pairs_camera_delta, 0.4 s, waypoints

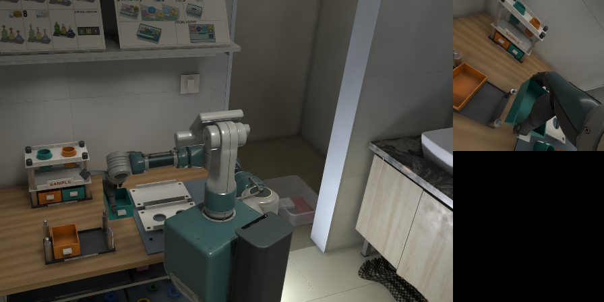R -400 169 1581, -8 88 47, -38 -46 80, 96, tips 15 -14 121, 21 110 121, 4 110 124, -12 110 120, -28 103 103. Base. Camera 1092, 7 -88 -47

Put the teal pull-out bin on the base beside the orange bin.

position x=-81 y=+17 z=-44 rotation rx=+0.1 ry=-0.2 rz=+0.1 grip=-1 thumb thumb_x=-3 thumb_y=+13 thumb_z=+2 index index_x=+0 index_y=-13 index_z=+4 middle middle_x=+0 middle_y=-9 middle_z=+2 ring ring_x=+0 ring_y=-4 ring_z=+1 little little_x=+0 little_y=+0 little_z=+0 | base forward=+0 left=+0 turn_left=+0.0
